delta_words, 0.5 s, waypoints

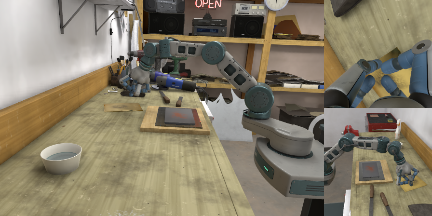R -147 284 1209, -41 88 23, 20 33 -92, 2, tips 0 0 158, 21 0 124, 0 21 125, -21 0 124. Camera 337, 1 28 96, 100 -4 0

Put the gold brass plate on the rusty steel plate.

R left 14 down 11 away 12 tipaway 1 cw 1 tipleft 1 open 1t500500500i500500500m500500500r499500500
